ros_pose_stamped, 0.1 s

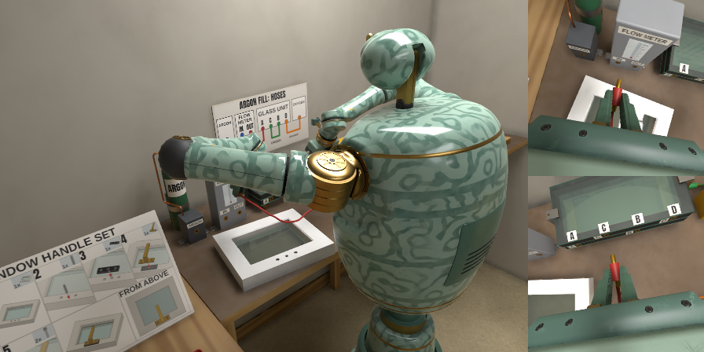R 492 -124 197, 49 0 -87, 0 -100 0, 14. L 493 206 203, 50 0 -86, 0 -100 0, 14. Base. Camera -437 715 749, 75 -50 -43, -58 -81 -9
right_pose: {position: {x: 0.4921, y: -0.1241, z: 0.1966}, orientation: {x: 0.967, y: -0.001, z: 0.253, w: 0.002}}
right_gripper: {position: 0.0138}
left_pose: {position: {x: 0.4930, y: 0.2061, z: 0.2033}, orientation: {x: 0.965, y: 0.000, z: 0.261, w: 0.001}}
left_gripper: {position: 0.0138}
base: {forward: 0.0000, left: 0.0000, turn_left: 0.000}

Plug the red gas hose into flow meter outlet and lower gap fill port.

right_pose: {position: {x: 0.4917, y: -0.1254, z: 0.1967}, orientation: {x: 0.967, y: -0.001, z: 0.253, w: 0.001}}
right_gripper: {position: 0.0001}
left_pose: {position: {x: 0.4926, y: 0.2046, z: 0.2039}, orientation: {x: 0.965, y: 0.000, z: 0.261, w: 0.000}}
left_gripper: {position: 0.0004}
base: {forward: 0.0078, left: 0.0230, turn_left: 0.000}
